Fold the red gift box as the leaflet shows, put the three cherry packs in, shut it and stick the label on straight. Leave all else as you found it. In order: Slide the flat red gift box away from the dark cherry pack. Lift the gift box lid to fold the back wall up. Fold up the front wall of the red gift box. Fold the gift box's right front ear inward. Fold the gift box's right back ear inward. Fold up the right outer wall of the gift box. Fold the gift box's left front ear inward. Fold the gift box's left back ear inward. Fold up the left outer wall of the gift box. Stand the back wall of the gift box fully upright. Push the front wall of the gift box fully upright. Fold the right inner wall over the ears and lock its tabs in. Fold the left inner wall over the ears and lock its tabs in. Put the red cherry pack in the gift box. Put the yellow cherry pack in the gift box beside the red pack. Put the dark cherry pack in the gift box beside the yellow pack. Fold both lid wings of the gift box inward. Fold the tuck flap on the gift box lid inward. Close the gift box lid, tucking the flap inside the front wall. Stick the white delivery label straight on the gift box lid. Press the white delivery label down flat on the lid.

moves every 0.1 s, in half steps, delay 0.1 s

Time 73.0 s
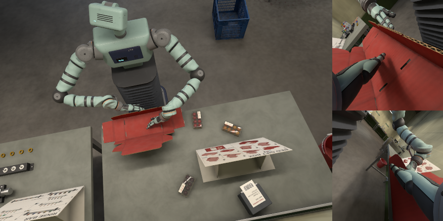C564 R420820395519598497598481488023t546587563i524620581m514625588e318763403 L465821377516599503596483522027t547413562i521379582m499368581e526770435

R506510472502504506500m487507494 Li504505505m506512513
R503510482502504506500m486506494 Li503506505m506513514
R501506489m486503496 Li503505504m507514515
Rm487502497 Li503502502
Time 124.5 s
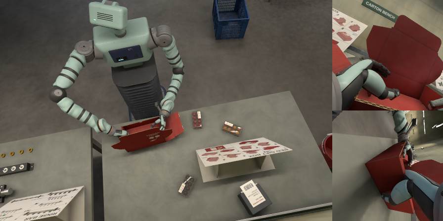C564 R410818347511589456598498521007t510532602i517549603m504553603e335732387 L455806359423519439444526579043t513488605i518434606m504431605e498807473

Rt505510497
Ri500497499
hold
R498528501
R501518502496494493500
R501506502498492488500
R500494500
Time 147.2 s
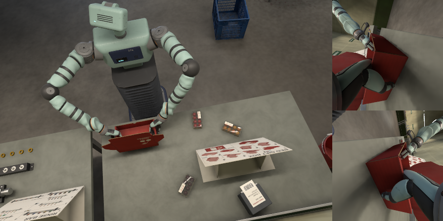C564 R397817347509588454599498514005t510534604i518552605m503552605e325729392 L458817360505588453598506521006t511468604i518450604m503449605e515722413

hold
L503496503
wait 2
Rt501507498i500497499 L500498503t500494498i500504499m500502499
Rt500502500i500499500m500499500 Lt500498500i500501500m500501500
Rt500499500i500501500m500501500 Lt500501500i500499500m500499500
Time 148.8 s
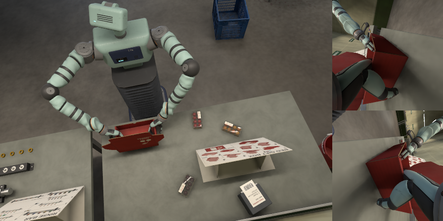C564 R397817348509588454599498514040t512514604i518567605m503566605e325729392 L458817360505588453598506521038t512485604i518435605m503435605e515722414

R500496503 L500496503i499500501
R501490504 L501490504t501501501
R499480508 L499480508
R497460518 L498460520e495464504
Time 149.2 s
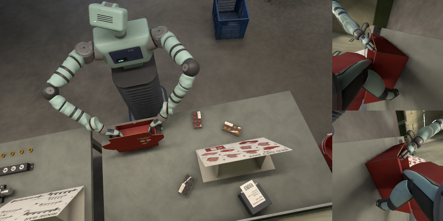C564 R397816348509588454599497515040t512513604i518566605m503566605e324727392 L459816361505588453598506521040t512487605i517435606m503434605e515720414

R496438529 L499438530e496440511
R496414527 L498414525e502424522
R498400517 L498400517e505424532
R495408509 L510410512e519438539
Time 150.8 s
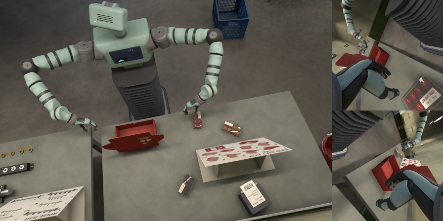C564 R363786357506594466599500517040t512513604i518566605m503566605e301709418 L519794384501596472600501506040t513487605i517435606m503434605e548716459

L536502512504502499500
L516500507
hold
hold
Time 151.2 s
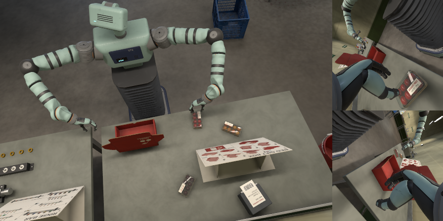C564 R363786357506594466599500517040t512513604i518566605m503566605e301709418 L524795386501597474600500505040t513487605i517435606m503434605e548717459

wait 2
Lt500502500i500497500m500498501
Lt500508500i500492500m500492501
Lt500513500i500487500m500487500
Lt500517500i500484500m500483500
Lt500516499i500487500m500484500
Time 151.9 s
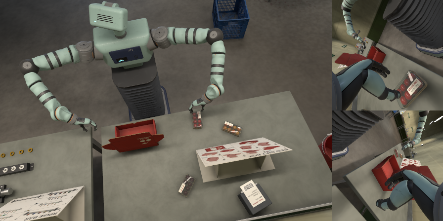C564 R363786357506594466599500517040t512513604i518566605m503566605e301709418 L524795386501597474600500505064t513499605i517422606m503422606e548717459

Li500491499
Li500495499m500495499
hold
L500500500
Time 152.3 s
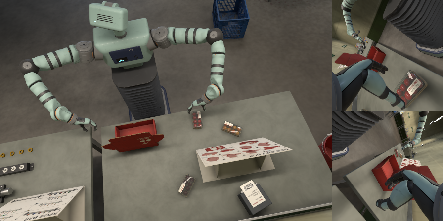C564 R363786357506594466599500517040t512513604i518566605m503566605e301709418 L524795386501597474600500505081t513509604i517413605m503412605e548717459

L498516494500502500500
L496536485
L496554480500502500500
L498562478
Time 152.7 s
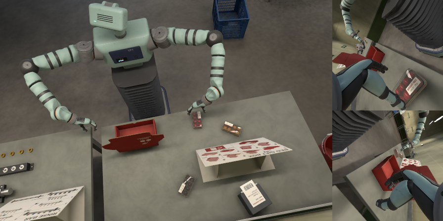C564 R362786357506594466599500517040t512513604i518566605m503566605e301709418 L523803383500597475600501503081t513509604i517413605m503412605e547721454

L499558483499502498500
L498546488
L501532494
L500520497
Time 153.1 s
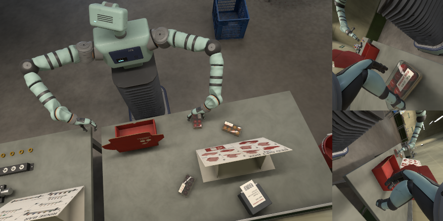C564 R363786357506594466599500517040t512513604i518566605m503566605e301709418 L523813380500597474600500502081t513509604i517413605m503412605e546728448

L499508498
hold
hold
hold
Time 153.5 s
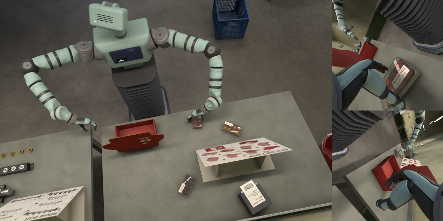C564 R362786357506594466599500517040t512513604i518566605m503566605e301709418 L523815379501597474600500503081t513509604i517413605m503411605e546729447

Lt500493501i500504500m500505500
Li500504500
Lt500493500i500503500m500505500
Lt500496500m500505500
Lt500496500m500505501
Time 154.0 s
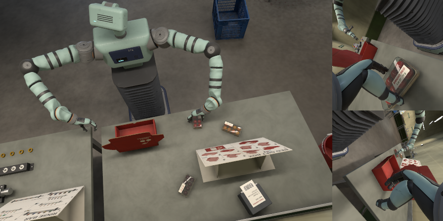C564 R363786357506594466599500517040t512513604i518566605m503566605e301709418 L523815379501597474600500503070t513501604i517420607m503417605e546729447

Lt500495500i501496498m500505500
Lt500495500i501492498m500505500
Lt500495500m500504500
Lt500495500m500505500
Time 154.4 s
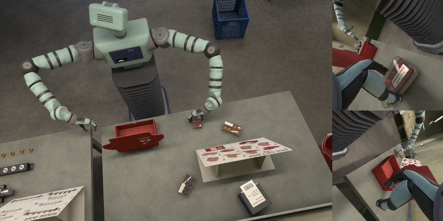C564 R363786357506594466599500517040t512513604i518566605m503566605e301709418 L523815379501597474600500503064t513496605i518415606m503423605e546729447

Lt500495500m500505500
Lt500498500i500501500m500501500
Lt500494500i500504501m500502500
Lt500489500i499507502m500503500
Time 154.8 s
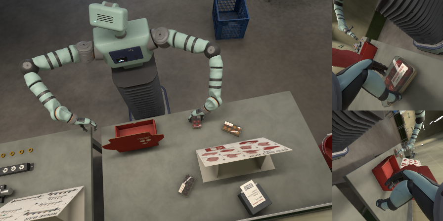C564 R363786357506594466599500517040t512513604i518566605m503566605e301709418 L523815379501597474600500503063t513495604i518414605m503424605e546729447

hold
L499480506t500490499i500505501m501506499
L499448511m501508499
L487418513500498500500
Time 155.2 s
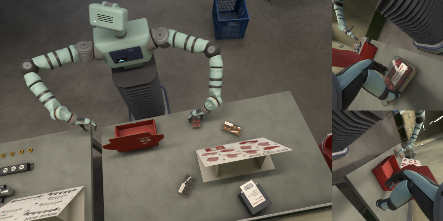C564 R363786357506594466599500517040t512513604i518566605m503566605e301709418 L523810380501597474600500503058t513492604i518420607m503423605e546726449

L468402511
L436414501500498500500i500501500e495452509
L405442485500496500500e485464481
L388466473501494502500
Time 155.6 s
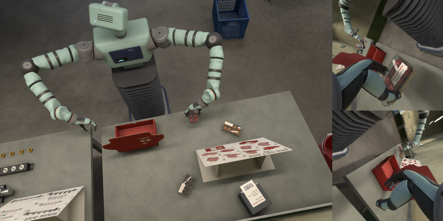C564 R363786357506594466599500517040t512513604i518566605m503566605e301708417 L513794380502596474600499504058t514493604i518420607m503424605e546715452

L383482471501494502500
L382484470500494500500
R500496503 L382486470498494501500
L381488468498494501500
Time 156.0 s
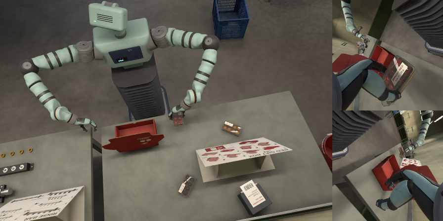C564 R363786357506594466599500517040t512513604i518566605m503566605e301709418 L488791373503597475600499509058t514492604i518420607m503424605e538712439

L381492466498494501500
L383496464498494501500
L384498463498494501500t498491500
L391496462498496501500
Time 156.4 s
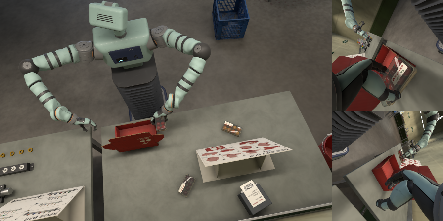C564 R362786357506594466599500517040t512513604i518566605m503566605e301708418 L459790364504597474599499514058t513492604i518420607m503424605e521707422

L404496468500496500500
L431496479498496501500
L470496491
hold
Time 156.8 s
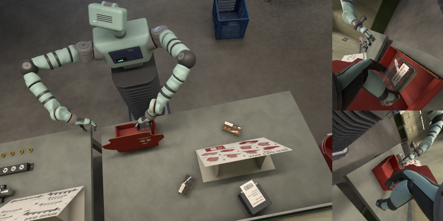C564 R362786357506594466599499517040t512513604i518566605m503566605e301708418 L443790359505597474599500517058t512493605i518421607m503423605e508706414

hold
L503498503
L502510496t500490499
L501534486
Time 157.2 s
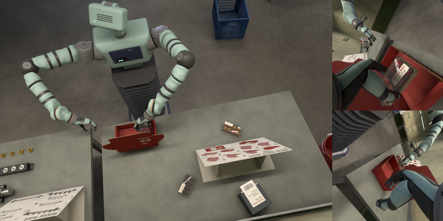C564 R362786357506594466599500517040t512513604i518566605m503566605e301708418 L444790359504596474599500516058t512493605i518421607m503423605e508707414

L502554483
L504568492
L503568500
L501560504
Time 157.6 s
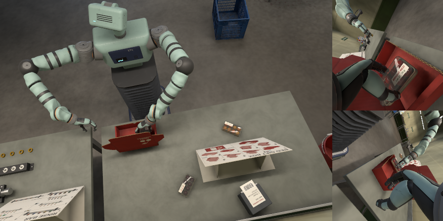C564 R362786357506594466599499517040t512513604i518566605m503566605e301709418 L444804356504597475599500516058t513492604i518421607m503423605e507719410

L501546504
L501532504
L501518504
L500508503t501491500
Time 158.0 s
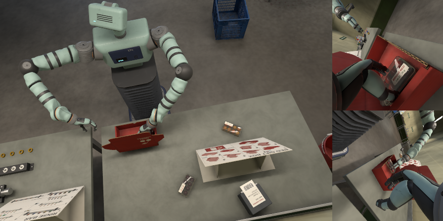C564 R362786357506594466599499517040t512513604i518566605m503566605e301708418 L444814356504597474599500516058t513492604i518421607m504423605e506725409

hold
hold
hold
hold
hold
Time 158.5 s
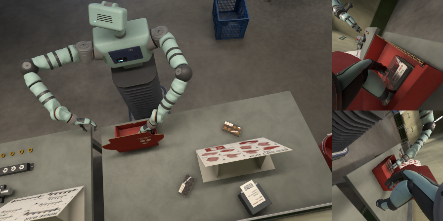C564 R362786357506594466599499517040t512513604i518566605m503566605e301709418 L444814356504597474599500517058t514492605i518420607m504423605e506725409

L503496503
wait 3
Lt500495500i500500501m500504500
Lt500499500m500501500
Lt500501500i500499500m500499500
Lt500502500i500499500m500498500
L503496503i500499500m500498500
L503494503i500499500
L501476504
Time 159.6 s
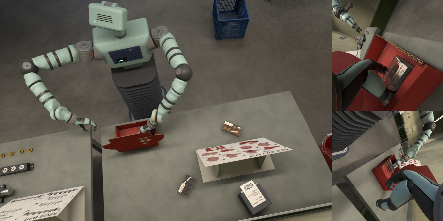C564 R362786357506594466599499517040t512513604i518566605m503566605e301709418 L444814356504597474599500517063t514495605i518418606m504421605e506725409

L501446504
L512420505500498500500i500501500
L533406509499492498500t500505500
L566418511497486497500t499505500i500500499
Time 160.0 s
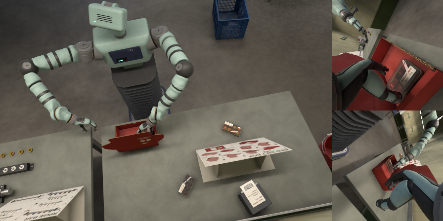C564 R362786357506594466599499517040t512513604i518566605m503566605e301709418 L447799356505596474598500519063t514496605i518419607m504421605e509712412

L597448508497480497500i500500499
L616476509497474497500t499502500i500501499
L622488506496472495500i500502500
L622490506495474494500i500502500
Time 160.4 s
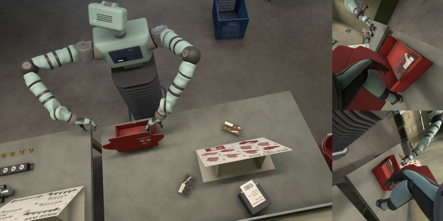C564 R362786357506594466599500517040t512513604i518566605m503566605e301709418 L471792358513595472593498537067t513500605i518420606m504421605e520702423

L620492508493474495500
L620492508495474497500
L620494508496474495500
L621496509495472494500
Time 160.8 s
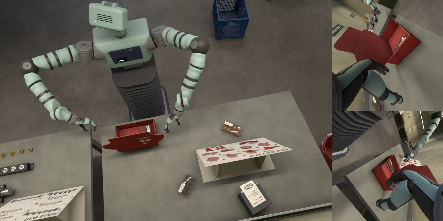C564 R362786357506594466599499517040t512513604i518566605m503566605e301709418 L494791359519594472585498552067t513500605i518421606m504421605e530700434

L620500510495472494500
L618504514496474495500
L618508517495474497500
L618510517493472495500
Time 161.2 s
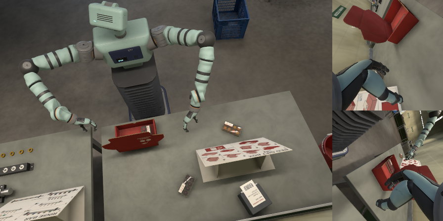C564 R362786357506594466599499517040t512513604i518566605m503566605e301709418 L521791361528592473573498568067t513500605i518421606m504421605e538703443

L618508517495472494500
L618508517495474494500
L618510517493474495500
L609510516493474495500
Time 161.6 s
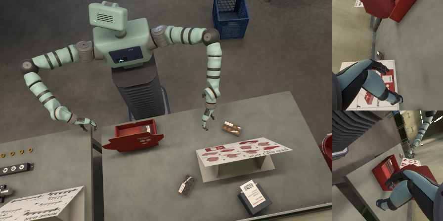C564 R362786357506594466599500517040t512513604i518566605m503566605e301709418 L551794365537590477555499583067t513500605i518421606m504421605e543709451

L592508515496478495500e517534517
L569504511497484497500e512528511
L548502508497488497500e507520505
L527498504e502510499
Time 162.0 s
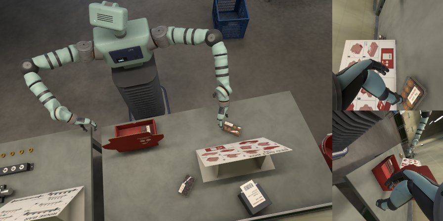C564 R363786357506594466599500517040t512513604i518566605m503566605e301709418 L567796367542589480544500590067t513500605i518421606m504421605e546714454

L510496502499498498500e501506494
hold
hold
hold
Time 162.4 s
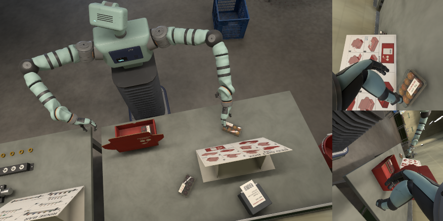C564 R362786357506594466599500517040t512513604i518566605m503566605e301708418 L569796367543588480543500590067t513500605i518421606m504421605e546715454

hold
L497496503
L496496501
hold
hold
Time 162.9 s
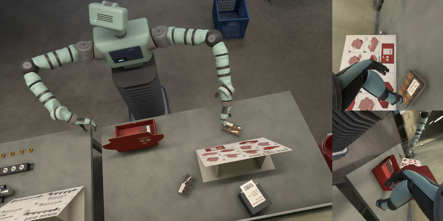C564 R363786357506594466599500517040t512513604i518566605m503566605e301708418 L568796367543588480543500590067t513500605i518421606m504421605e546714454

hold
L509514495t500507500i500493500m500494500
L521532488500502500500t500509499i500492500m500491500
L530548483i500493499
L534556482500502500500
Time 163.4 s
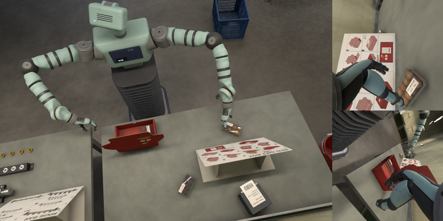C564 R362786357506594466599500517040t512513604i518566605m503566605e301708418 L571801365542588480544500590080t513507604i518414605m503414605e547724452

L530554486
L522544492
L515530496t500501500
L509518498
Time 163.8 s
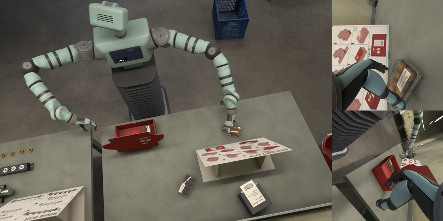C564 R363786357506594466599500517040t512513604i518566605m503566605e301708418 L578813362542589480544499590081t513509604i518412605m503412605e546737448

L503508500
hold
hold
hold
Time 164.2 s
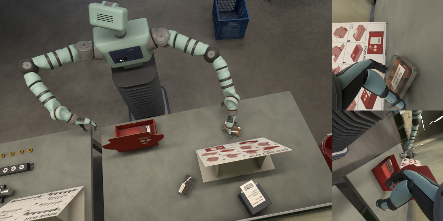C564 R363786357506594466599500517040t512513604i518566605m503566605e301708418 L579815361542588480544500590081t513510604i518412605m503412605e546739448

Lt500494501i500505501m500505500
hold
Lt500495501i500505500m500505500
Lt500502500i500504500m500505500
Lm500505500
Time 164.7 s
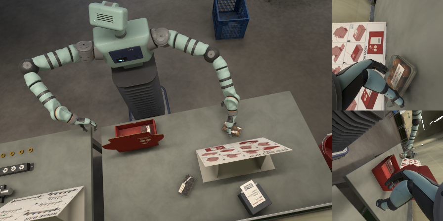C564 R363786357506594466599500517040t512513604i518566605m503566605e301708418 L579815361542588480544499590074t513506605i518420606m504419605e546739448

Li500504500m500505500
Lm500505500
Li500503500m500505500
Li500504500m500505500
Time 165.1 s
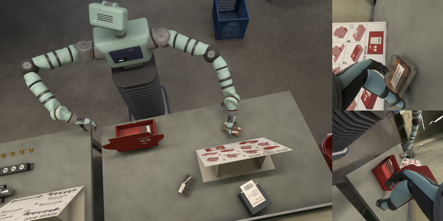C564 R363786357506594466599500517040t512513604i518566605m503566605e301708418 L579815361542588480544500590072t513508604i518423606m504424605e546739448

Lm500505500
Li500504500m500505500
Li500503500m500505500
Li500504500m500505500
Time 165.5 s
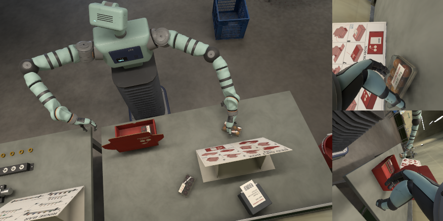C564 R363786357506594466599500517040t512513604i518566605m503566605e301708418 L579815361542588480544499590067t513508604i518428606m504430605e546739448

Li500504500m500505500
Li500504500m500505500
Li500504500m500505500
Li500505500m500501500
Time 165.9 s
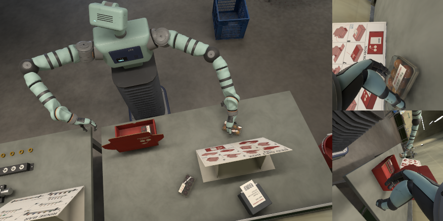C564 R363786357506594466599500517040t512513604i518566605m503566605e301708418 L579815361542588480544500590062t513509604i518433606m504435606e546739448

Li500505500
Li500505499
Lt500495501i500502499m500502499
Lt500490502i500504499m500503499
Lt500485503i500506499m500504499
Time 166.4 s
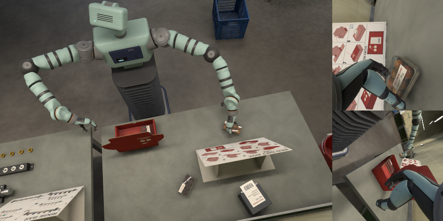C564 R363786357506594466599500517040t512513604i518566605m503566605e301708418 L579815361542588480544500590059t513507604i518435605m504435605e546739448

L493478504i500508499m500504499
L484448508m500505499
L466424515500502500500t500489502
L443410519500506500500
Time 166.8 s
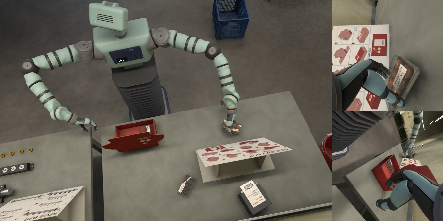C564 R363786357506594466599500517040t512513604i518566605m503566605e301708418 L573804363542588479546500589058t513506605i518435605m504435605e547729451

L420422522500510500500
L398448521500514500500
L402470516501514502500
L431484510501512502500
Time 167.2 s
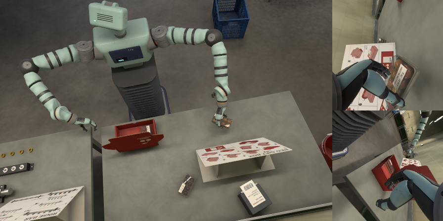C564 R362786357506594466599500517040t512513604i518566605m503566605e301708417 L556794366541588475553500585058t513506605i518435605m504435605e545710453

L452492508501508502500
L459496507501506502500
L459494507500508500500
L458492506500508500500
